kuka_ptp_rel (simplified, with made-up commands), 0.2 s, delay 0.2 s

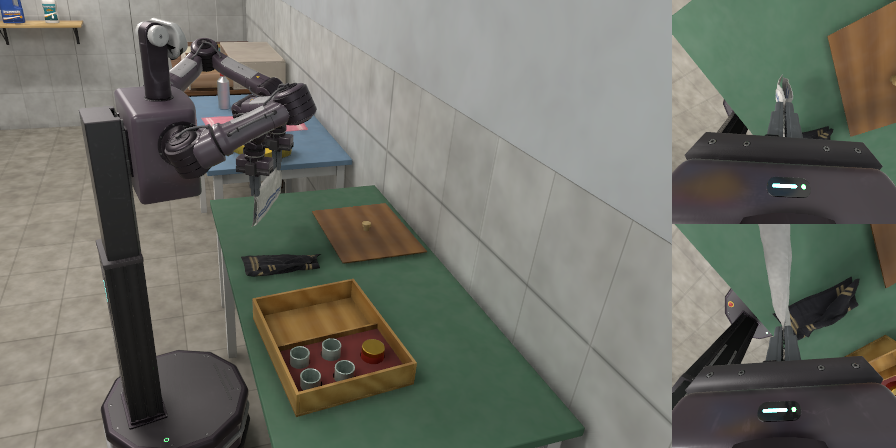R joints 115 14 -105 122 -70 16 -32, 328 -4 232, 0 -1 -100, 76 -65 1, 2. L joints 119 36 -121 105 -71 19 26, 476 171 232, 0 -1 -100, 76 -65 1, 2. Torso joints 780. Base. Camera -243 -1574 1027, 43 77 -48, 88 -47 5

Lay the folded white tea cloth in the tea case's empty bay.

R: PTP_REL {A1 -0.01, A2 -0.12, A3 0.02, A4 -0.09, A5 -0.02, A6 0.02, A7 0.04}
R: GRIP(1.1)
L: PTP_REL {A1 0.01, A2 0.10, A3 -0.03, A4 0.02, A5 0.02, A6 -0.01, A7 -0.07}
L: GRIP(0.9)
SET_base({forward 8.9, left -8.4, turn_left -5.87})
